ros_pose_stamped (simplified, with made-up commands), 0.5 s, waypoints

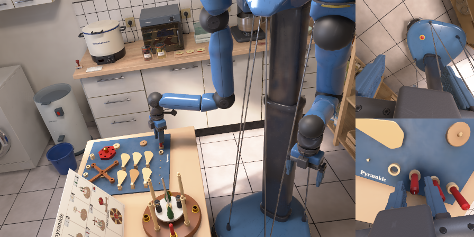R 264 -474 75, 10 -3 -99, -32 -95 0, 32. L 220 235 175, 0 0 -100, 0 -100 0, 94. Base. Camera 1005 470 1008, -56 -60 -57, -65 75 -14
right_pose: {position: {x: 0.2642, y: -0.4742, z: 0.0753}, orientation: {x: 0.986, y: -0.162, z: 0.050, w: 0.009}}
right_gripper: {position: 0.0324}
left_pose: {position: {x: 0.2201, y: 0.2353, z: 0.1750}, orientation: {x: 1.000, y: 0.002, z: 0.002, w: 0.001}}
left_gripper: {position: 0.0940}
base: {forward: 0.0000, left: 0.0000, turn_left: 0.000}

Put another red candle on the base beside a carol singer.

right_pose: {position: {x: 0.2640, y: -0.4743, z: 0.0736}, orientation: {x: 0.985, y: -0.162, z: 0.051, w: 0.010}}
right_gripper: {position: 0.0004}
